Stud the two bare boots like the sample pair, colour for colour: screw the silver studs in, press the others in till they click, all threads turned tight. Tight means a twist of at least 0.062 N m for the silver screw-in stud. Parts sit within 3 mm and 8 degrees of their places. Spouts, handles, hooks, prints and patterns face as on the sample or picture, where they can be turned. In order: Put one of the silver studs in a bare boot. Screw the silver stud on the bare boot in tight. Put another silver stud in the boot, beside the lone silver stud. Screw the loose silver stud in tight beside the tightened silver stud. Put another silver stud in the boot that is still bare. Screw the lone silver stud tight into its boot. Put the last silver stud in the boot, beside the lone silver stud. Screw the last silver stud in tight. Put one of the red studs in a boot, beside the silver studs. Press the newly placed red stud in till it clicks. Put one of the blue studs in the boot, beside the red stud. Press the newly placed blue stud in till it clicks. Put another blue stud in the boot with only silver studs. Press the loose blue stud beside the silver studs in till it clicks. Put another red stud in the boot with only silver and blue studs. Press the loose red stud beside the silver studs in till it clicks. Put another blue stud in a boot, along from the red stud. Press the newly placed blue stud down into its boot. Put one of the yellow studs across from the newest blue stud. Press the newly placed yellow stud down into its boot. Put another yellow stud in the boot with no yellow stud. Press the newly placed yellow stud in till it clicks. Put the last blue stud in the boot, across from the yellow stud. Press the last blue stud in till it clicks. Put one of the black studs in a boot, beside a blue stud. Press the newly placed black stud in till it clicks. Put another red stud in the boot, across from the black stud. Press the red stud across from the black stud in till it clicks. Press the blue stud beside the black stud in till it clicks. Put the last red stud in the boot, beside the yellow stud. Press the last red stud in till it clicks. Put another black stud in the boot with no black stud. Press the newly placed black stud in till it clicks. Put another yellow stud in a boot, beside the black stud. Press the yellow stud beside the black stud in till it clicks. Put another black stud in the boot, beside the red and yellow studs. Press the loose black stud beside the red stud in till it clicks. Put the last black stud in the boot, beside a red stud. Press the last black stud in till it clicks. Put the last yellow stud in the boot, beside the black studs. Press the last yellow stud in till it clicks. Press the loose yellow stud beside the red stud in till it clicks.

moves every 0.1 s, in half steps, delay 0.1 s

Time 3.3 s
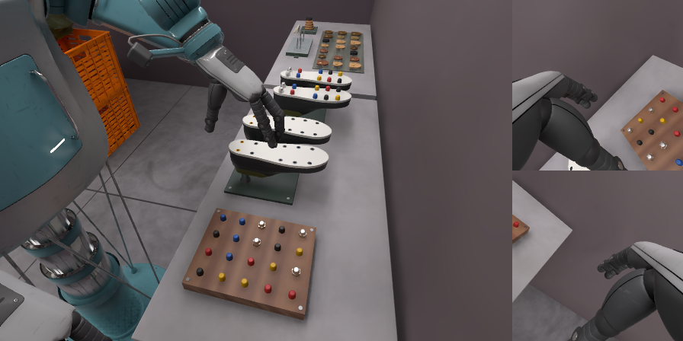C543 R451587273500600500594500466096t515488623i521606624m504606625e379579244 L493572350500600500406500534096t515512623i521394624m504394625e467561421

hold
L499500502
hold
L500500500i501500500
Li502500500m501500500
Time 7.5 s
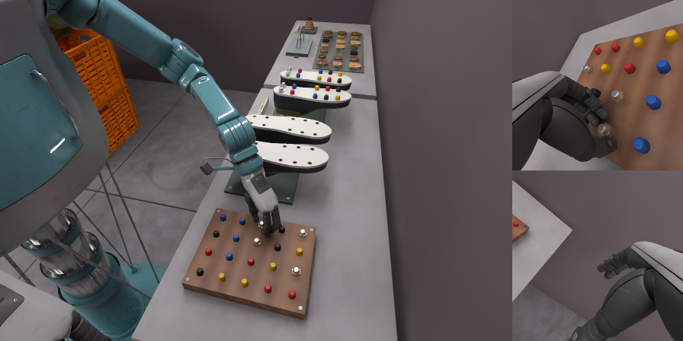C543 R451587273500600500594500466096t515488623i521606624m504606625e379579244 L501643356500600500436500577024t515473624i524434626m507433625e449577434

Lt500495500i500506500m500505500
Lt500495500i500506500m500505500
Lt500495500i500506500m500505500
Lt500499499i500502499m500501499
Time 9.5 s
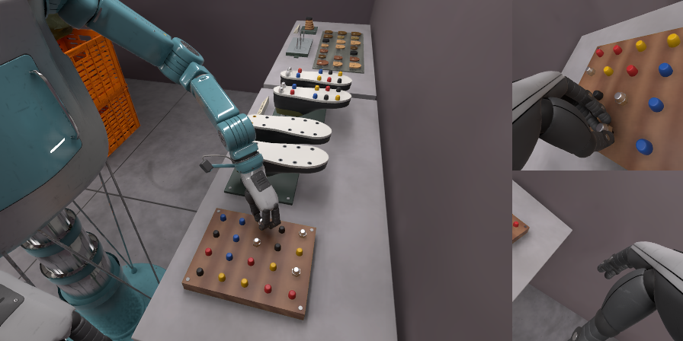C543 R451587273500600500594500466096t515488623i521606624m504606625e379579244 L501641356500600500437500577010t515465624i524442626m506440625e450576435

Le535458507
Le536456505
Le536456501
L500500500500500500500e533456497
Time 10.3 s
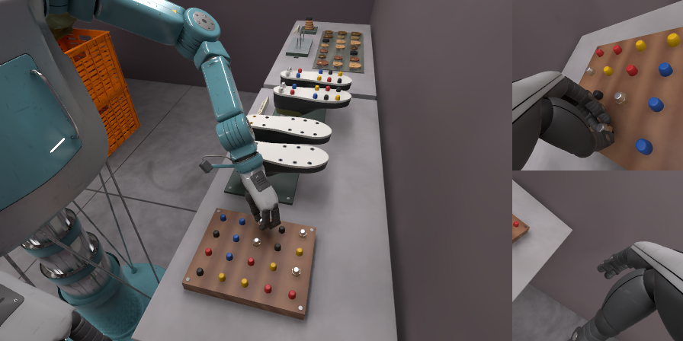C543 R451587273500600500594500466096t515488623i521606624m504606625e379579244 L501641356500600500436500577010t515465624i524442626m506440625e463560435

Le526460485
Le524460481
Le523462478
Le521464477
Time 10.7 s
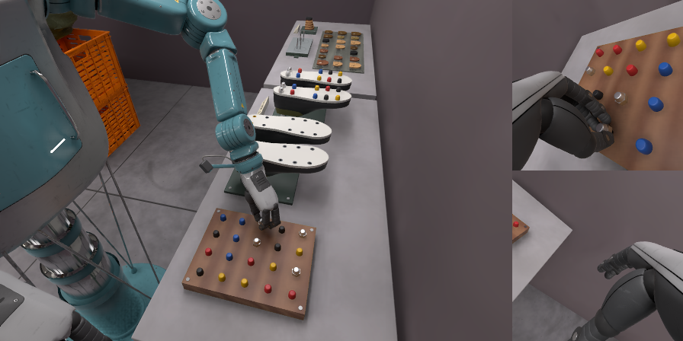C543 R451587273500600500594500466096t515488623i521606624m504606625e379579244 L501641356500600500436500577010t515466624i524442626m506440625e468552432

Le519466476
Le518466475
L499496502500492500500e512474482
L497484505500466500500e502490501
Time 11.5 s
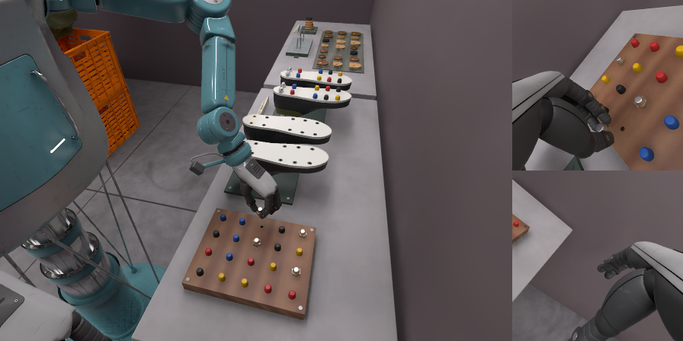C543 R451587273500600500594500466096t515488623i521606624m504606625e379579244 L499630361500600500405500532010t515466624i524442626m506440625e471542431

L476418571502390501500e499486515
L475422577502386501500e500492509
L471430584502384501500e499496506
L467442591502386501500e495498513
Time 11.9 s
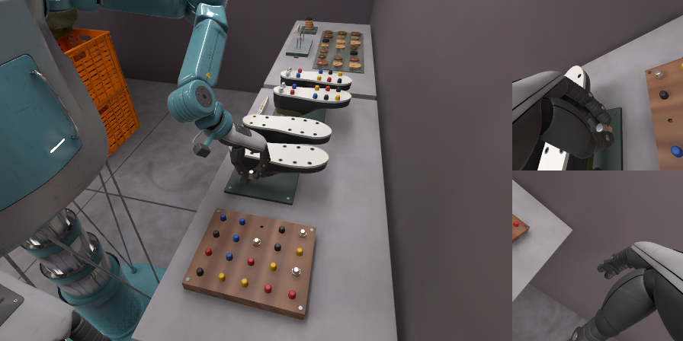C543 R451587273500600500594500466096t515488623i521606624m504606625e379579244 L495615375500600499407500462010t515466624i524442626m506440625e471541434

L468458594502388501500t499489497i499507497e491502520
L469482588501394503500e488510523
L475504573501404503500e488516518
L483518548503416504500
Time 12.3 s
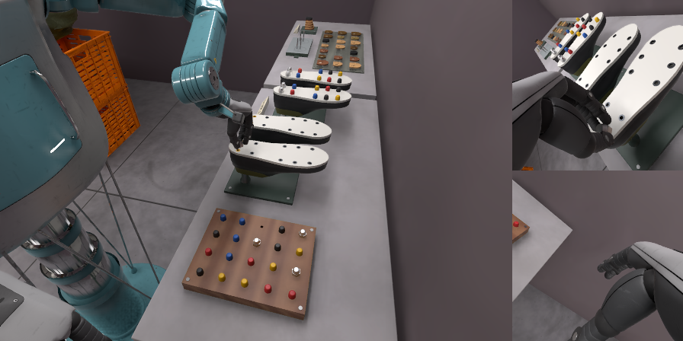C543 R451587273500600500594500466096t515488623i521606624m504606625e379579244 L488608393501600499461499408009t514466624i524443625m506440625e469541438

L491522525502434501500
L496514507502462501500t502488496
hold
Lt502491498i499504499m501504499
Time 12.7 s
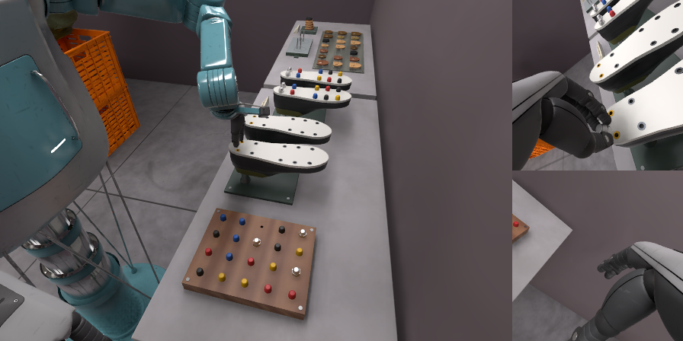C543 R451587273500600500594500466096t515488623i521606624m504606625e379579244 L486612398500600500499500400009t514466624i524443625m506440625e468545438

Lt501492498i499504499m501503499
hold
L503508499
L504520500
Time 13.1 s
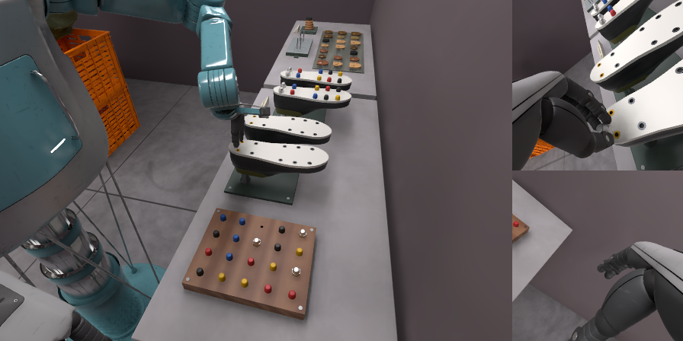C543 R451587273500600500594500466096t515488623i521606624m504606625e379579244 L486612398500600500499500400010t514466624i524443625m507440625e468545438

L504524500
L502518501
L500512500t502491497m499505498
L500508500
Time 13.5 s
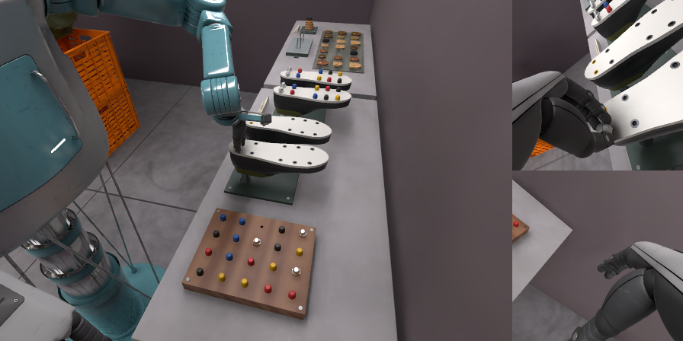C543 R451587273500600500594500466096t515488623i521606624m504606625e379579244 L487616398500600500499500400010t514466624i524443625m507440625e468547437

L500506500t502490497
L500502500i499505498
Lt502489497i498506498m500506498
Lt502488497
hold
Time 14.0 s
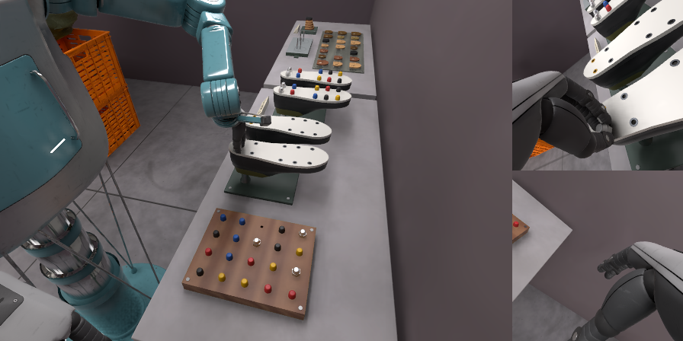C543 R451587273500600500594500466096t515488623i521606624m504606625e379579244 L487616398500600500499500400009t514466624i524443625m506440625e468547437

L500502500500510500500t502485495i498508497m500507497
L500502500500542500500t503482494i498509497m500509496
L502502501498576499500e492478528
L500502500498600499500t503482493i498510496m500510496
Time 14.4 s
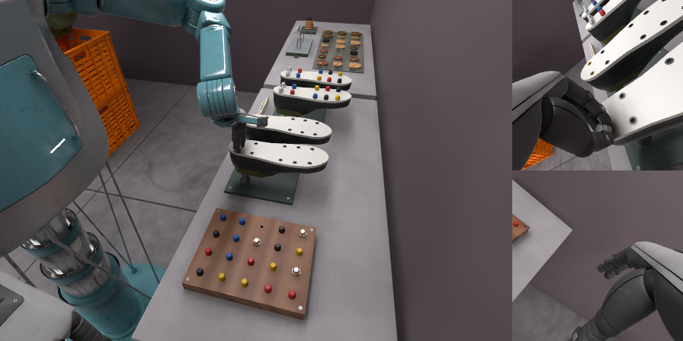C543 R451587273500600500594500466096t515488623i521606624m504606625e379579244 L487616398500600500487500401009t515465624i523443625m506440625e467547438

L500502500500610500500
L500502500500616500500e468464569
L500502500500618500500
L498500499500618500500
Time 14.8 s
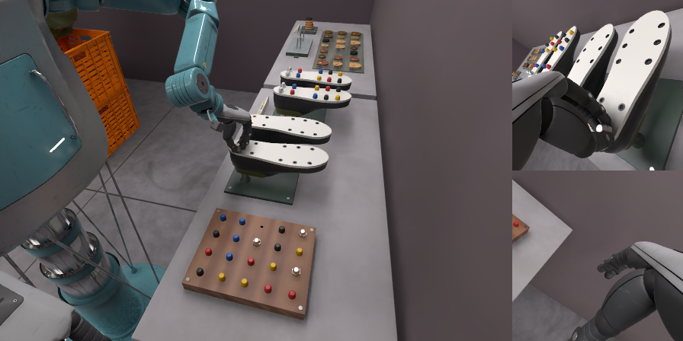C543 R451587273500600500594500466096t515488623i521606624m504606625e379579244 L487617398500600500422500437009t515466624i523444625m506441625e463540449

L498500499500616500500
L498502499500616500500
L497500501500612500500
L497502501500594500500t501481494i499509497m500508497
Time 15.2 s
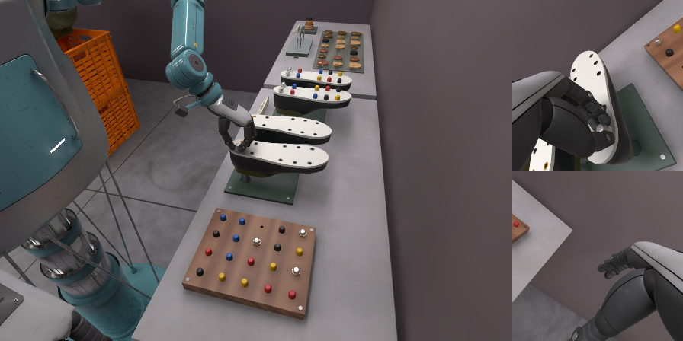C543 R451587273500600500594500466096t515488623i521606624m504606625e379579244 L486617398500600501401499516009t516466624i523444625m506441625e449534465

L497502501497578501500
L497502501499570502500e491482509
L500502500499560502500
L500502500500550500500
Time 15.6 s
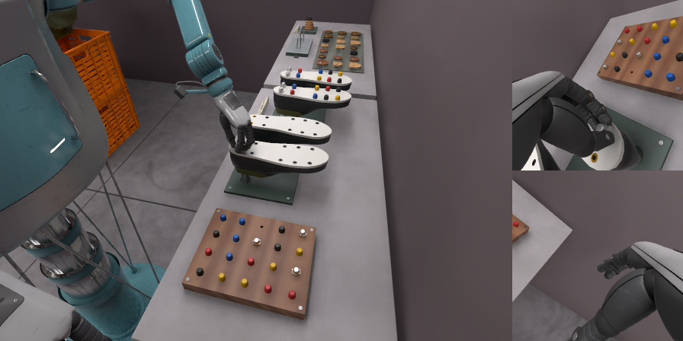C543 R451587273500600500594500466096t515488623i521606624m504606625e379579244 L486617398500600501429499570008t515465624i524444625m506441625e442530471

L500502500500546500500
L500502500500544500500
L500502500500544500500e511502492
L499502502502550501500
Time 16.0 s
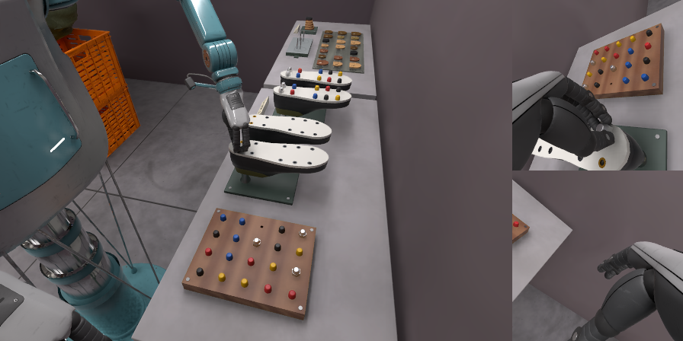C543 R451587273500600500594500466096t515488623i521606624m504606625e379579244 L486617398500600500457500590008t515466624i524444625m507441625e444527469

L499502502501560503500e516518486
L500502500499566502500e517526484
L500502500500572500500
L499502502500588500500
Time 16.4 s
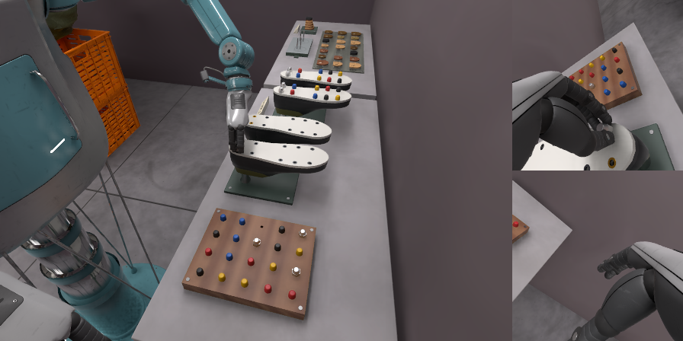C543 R451587273500600500594500466096t515488623i521606624m504606625e379579244 L486617399500600500496500600008t516465624i524444625m507441625e447531467

L499502502500606500500
L500502500500614500500
L502502501502616501500e566514419
L502502501502618501500
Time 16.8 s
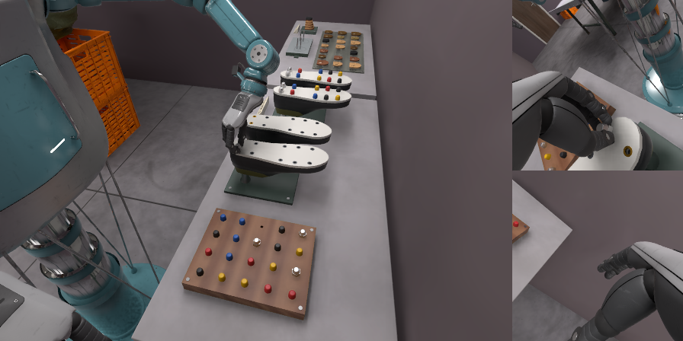C543 R451587273500600500594500466096t515488623i521606624m504606625e379579244 L486617399500600499562500578008t515465624i524444625m507441625e458535457

L502502501503618499500e549502422
L502502501501616498500
L502502501501616498500e533494434
L502502501501616498500m499509495
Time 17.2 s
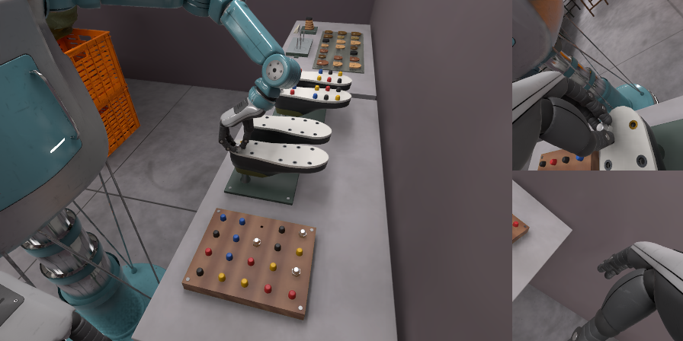C543 R451587273500600500594500466096t515488623i521606624m504606625e379579244 L486617399500600499600500505008t515465624i524444625m507441625e469536441

L502502501503614499500
L502502501503602499500e514488469
L502500501500584500500
L502500501500548500500
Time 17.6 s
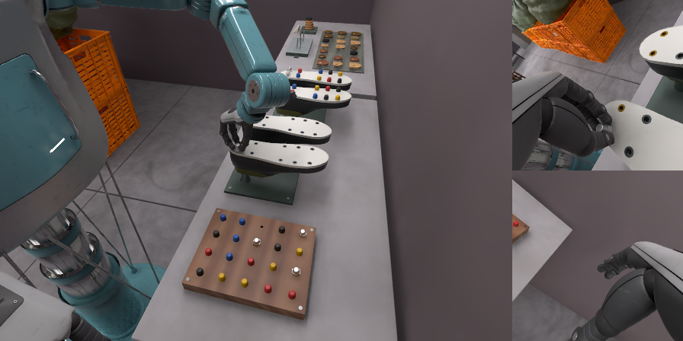C543 R451587273500600500594500466096t515488623i521606624m504606625e379579244 L487617399500600500573500431008t515465624i524444625m506441625e473534431

L502502501500516500500
hold
hold
Lt501487496i498506498m500507498
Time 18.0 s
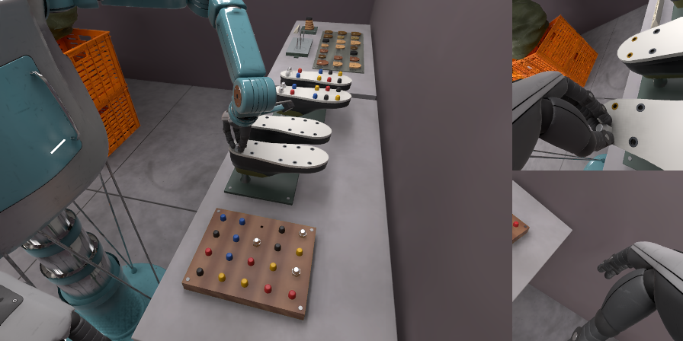C543 R451587273500600500594500466096t515488623i521606624m504606625e380579244 L487617398500600500556500417008t515465624i524444625m506441625e474533430

Lt500496499i499502499m500502499
Lt500501500i500499500m500499500
Lt500501500i500499500m500499500
Lt500501500i500498500m500498500
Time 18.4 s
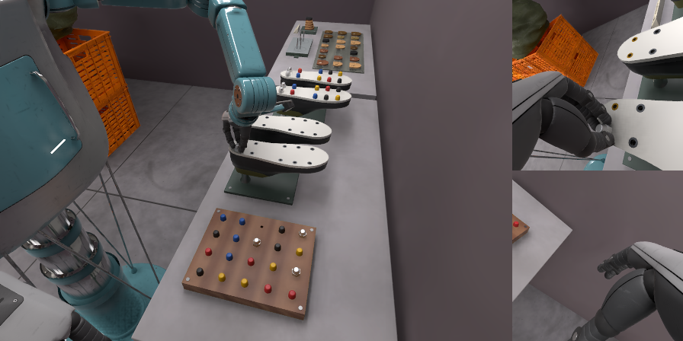C543 R451587273500600500594500466096t515488623i521606624m504606625e380579244 L487617399500600500556500417011t514467625i524443625m506439625e474533430

Lt501502500i500498500m500498500
L500500500t501503500i500496500m500496500
hold
Li500497500m500499500
Li500497500m500501500
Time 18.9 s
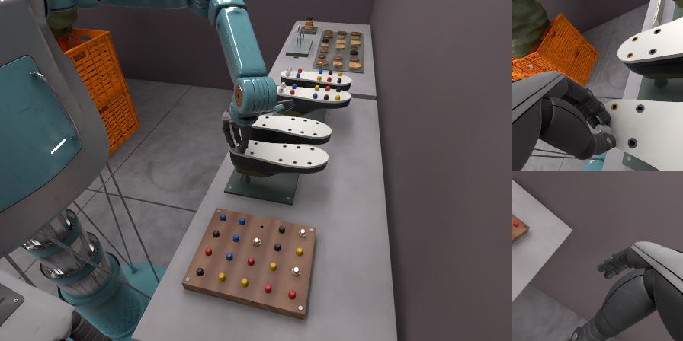C543 R451587273500600500594500466096t515488623i521606624m504606625e380579244 L487617399500600500557500418018t515470625i524439625m506435625e473533430

L500500500500492500500m501501500
L498494499500462500500
L496490498500428500500
L498494499500402500500e489504526
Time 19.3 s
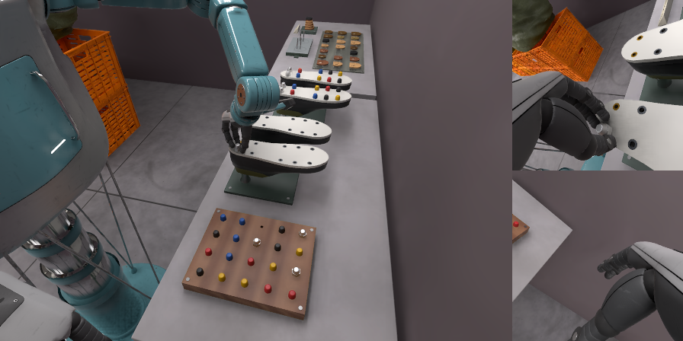C543 R451587273500600500594500466096t515488623i521606624m504606625e380579244 L487616399500600500565500424019t515470624i524436625m506436625e473534431

L500498500500388500500
L500500500500384500500
L501500503500384500500e472504560
L501500503498384499500
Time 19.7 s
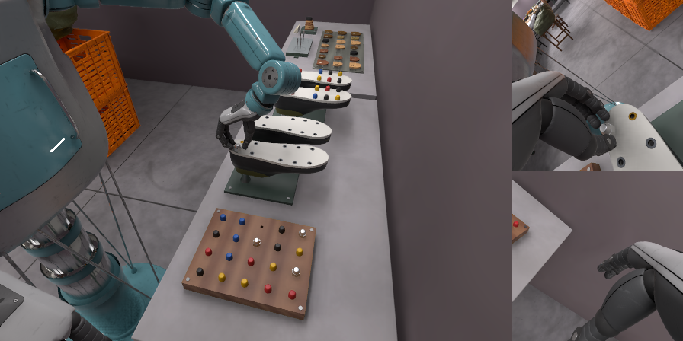C543 R451587273500600500594500466096t515488623i521606624m504606625e379579244 L486615398500600500600500502020t515470624i524436625m507436625e468535442

L500500500498384499500
L499500502500384500500e448490576
L499500502500384500500
L498500499498384499500
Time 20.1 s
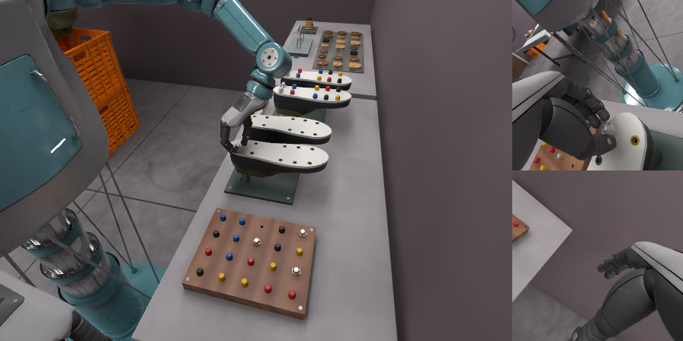C543 R451587273500600500594500466096t515488623i521606624m504606625e379579244 L487616399500600501572499569020t515470624i524436625m507436625e461535454

L498500499498388499500
L497498501498406499500
L498498499498426499500
L498500499498434499500
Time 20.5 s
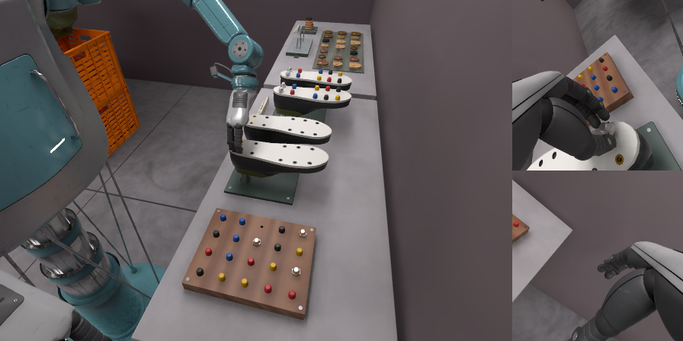C543 R451587273500600500594500466096t515488623i521606624m504606625e379579244 L487615399500600501502499600020t515470624i524436625m507436625e447532467

L498500499500438500500
L498500499500444500500
L499500497500448500500
L498502499500448500500
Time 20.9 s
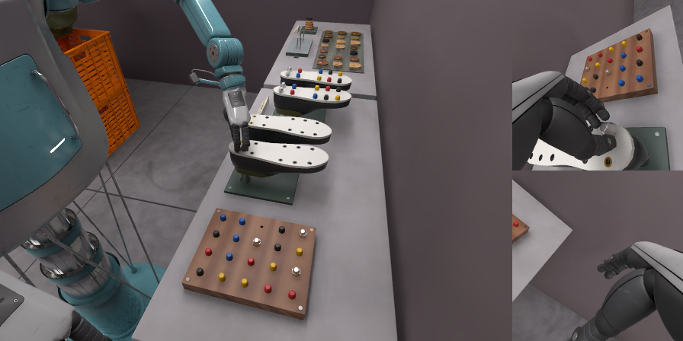C543 R451587273500600500594500466096t515488623i521606624m504606625e379579244 L486615399500600501459499591020t515470624i524436625m507436625e442531471

L500500500500446500500
L500500500498440499500
L500500500498434499500
L503498499498430499500
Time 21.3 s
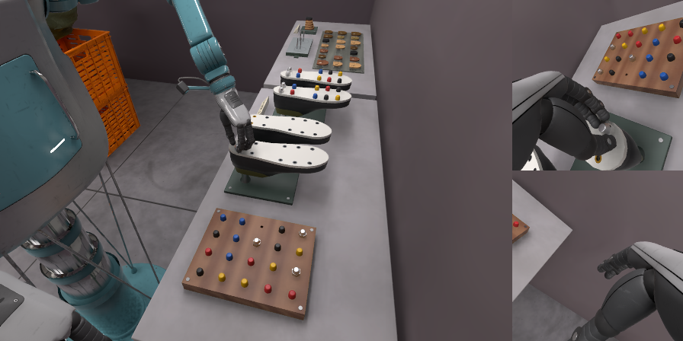C543 R451587273500600500594500466096t515488623i521606624m504606625e379579244 L486616399499600501427499568020t515470624i524436625m507436625e440531472

L504498497500418500500e534518475
L503500499500400500500
L503500499501386498500
L501500498501382498500e573546423
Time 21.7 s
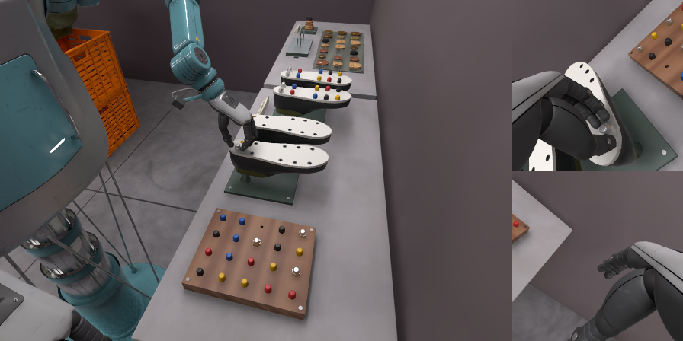C543 R451587273500600500594500466096t515488623i521606624m504606625e379579244 L486615398499600500401499515020t515470624i524436625m507436625e446535467

L499500497500382500500
L500500500502382501500
L497502501502382501500e545542420
L498502499502382501500
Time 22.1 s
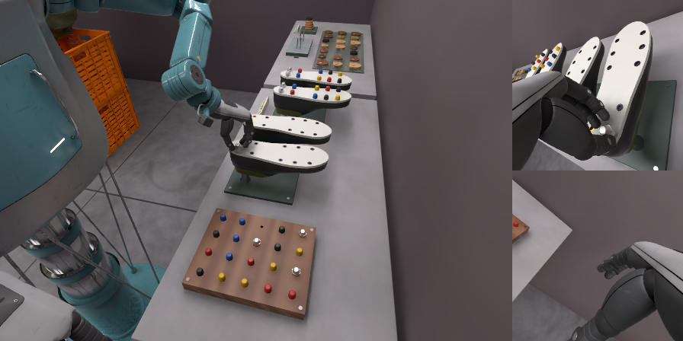C543 R451587273500600500594500466096t515488623i521606624m504606625e379579244 L487615398501600499431500428020t515470624i524436625m507436625e461547448

L501502498501390503500e525528441
L500506500501402503500e520514454
L500506500502432501500
L500502500500468500500
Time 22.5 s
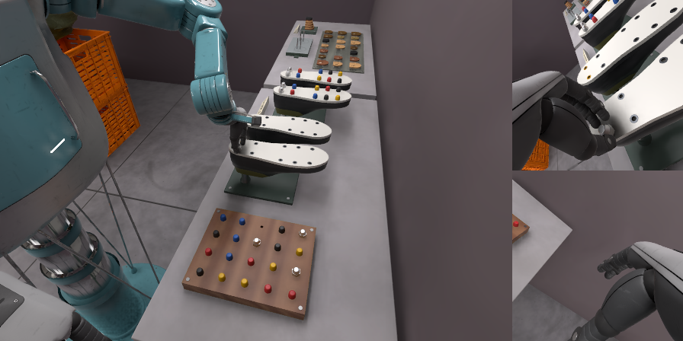C543 R451587273500600500594500466096t515488623i521606624m504606625e379579244 L487616398500600500492500400020t515470624i524436625m507436625e465551439

hold
hold
hold
Lt500496500i500503500m500503500
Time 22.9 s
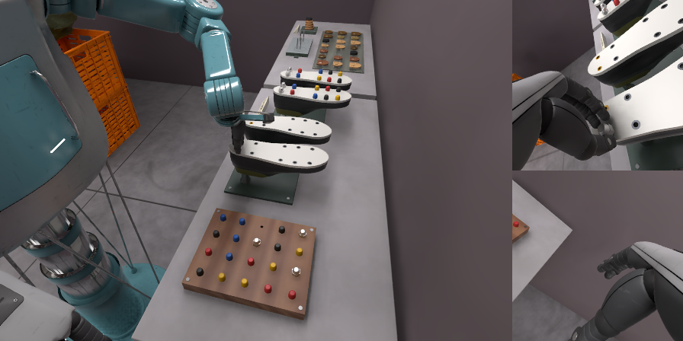C543 R451587273500600500594500466096t515488623i521606624m504606625e379579244 L486616398500600500506500400020t515470624i524436625m507436625e466552438

Lt500494500i500505500m500505500
Lm500505500
Lt500500499i500505500m500505500
Lt500501499i500505500m500501500
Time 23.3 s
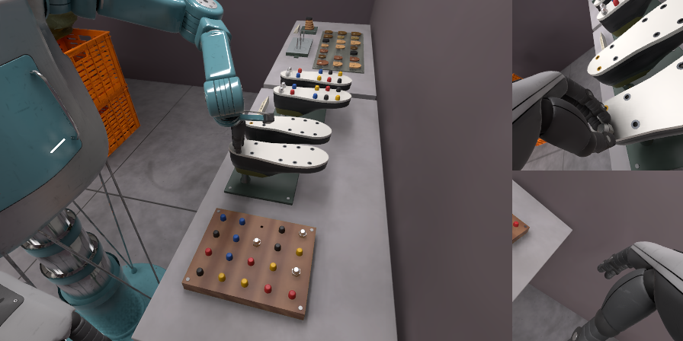C543 R451587273500600500594500466096t515488623i521606624m504606625e379579244 L487616398500600500506500400013t515468625i524441625m507440626e466551438

Li500505500
Lt500497499i499501499m500502499
Lt501489497i499503498m499505498
Lt501484496i498505498m499508497
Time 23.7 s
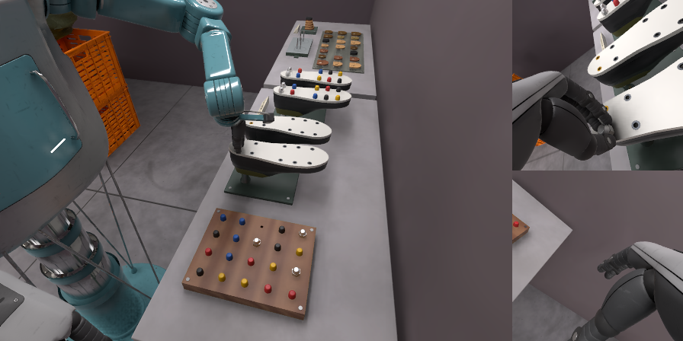C543 R451587273500600500594500466096t515488623i521606624m504606625e379579244 L487616399500600500506500400012t515469624i524443625m507441625e466551438

hold
L500500500500508500500i499506498
L498500499500538500500
L498500499500572500500t500488496e497478523
L498500499500598500500
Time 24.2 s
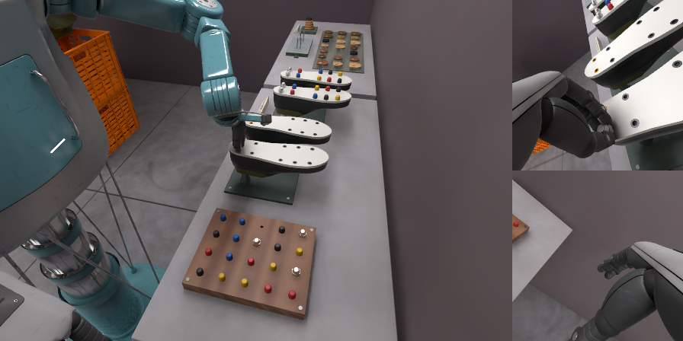C543 R451587273500600500594500466096t515488623i521606624m504606625e379579244 L487616398500600500488500401009t516466624i524444625m506442626e465549440

L500500500500612500500t500486495i498507497m500508496
L499500502500616500500t501484495i498508497m500509496e469462567
L499500502500616500500t501482494i498508497m499510495
L499500502500616500500
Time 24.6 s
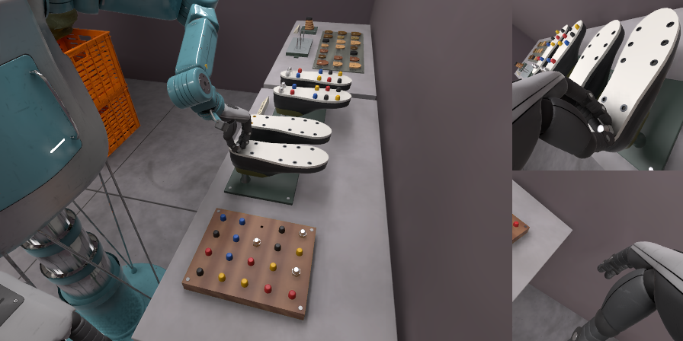C543 R451587273500600500594500466096t515488623i521606624m504606625e379579244 L486616398500600500420500440008t515466624i524444625m507442625e459542453

L499500502500618500500
L499500502500618500500
L500500504500612500500
L500500504498596499500
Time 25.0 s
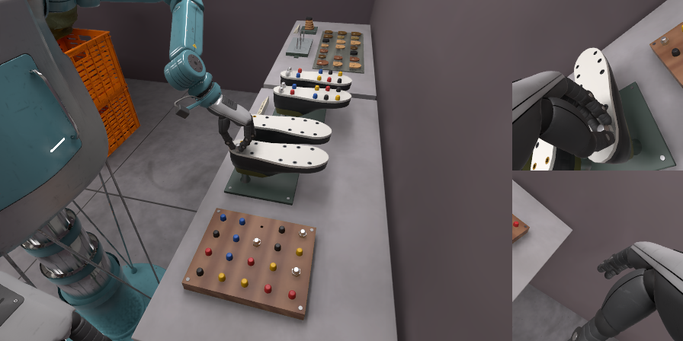C543 R451587273500600500594500466096t515488623i521606624m504606625e379579244 L486616398499600501401499510008t515466624i524444625m505442625e448536465

L501502503497580501500
L501502503499572502500e490480510
L503502504499562502500
L503500504498554499500
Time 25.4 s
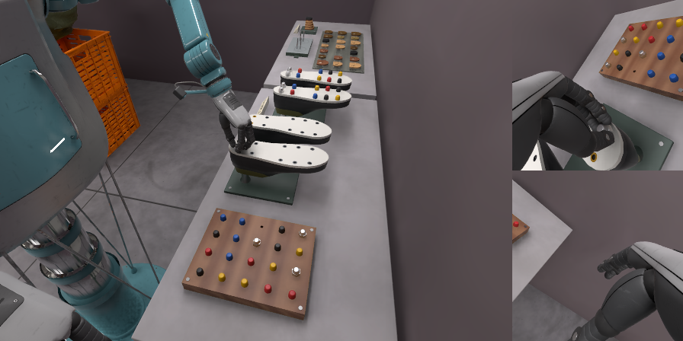C543 R451587273500600500594500466096t515488623i521606624m504606625e379579244 L486616398499600501430499571008t515465624i524444625m505442625e442530471

L503500504498550499500
L504502502500548500500
L504502502503550499500
L504502502501554498500e516508488
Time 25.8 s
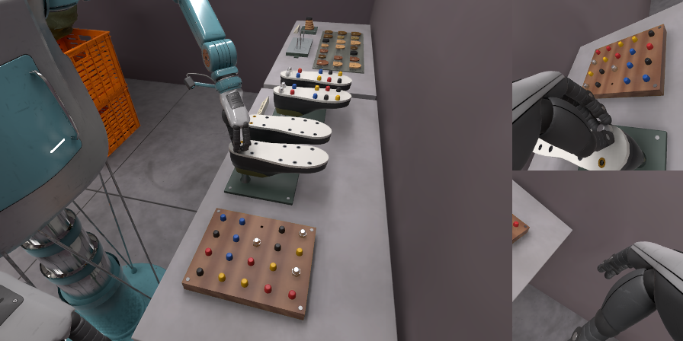C543 R451587273500600500594500466096t515488623i521606624m504606625e379579244 L486616398499600500455500590008t515465624i524444625m505442625e443529470

L504502502500560500500t500484494i498509496e516520486
L504500502500564500500
L504500500500574500500
L504502500500592500500
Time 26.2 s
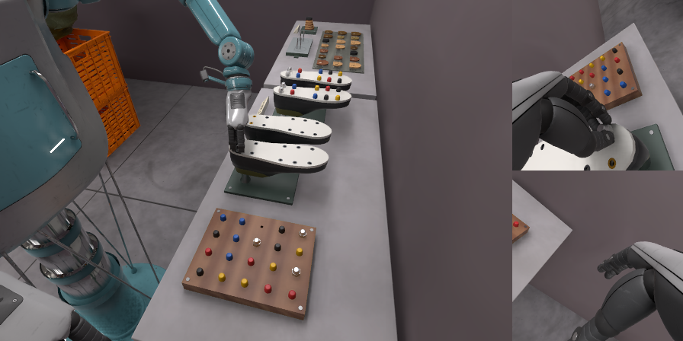C543 R451587273500600500594500466096t515488623i521606624m504606625e379579244 L486616399500600500496500600008t516465624i524444625m505442625e447531467

L503502499500608500500
L503500499500616500500
L504500497500620500500
L504500497502620501500e562512413
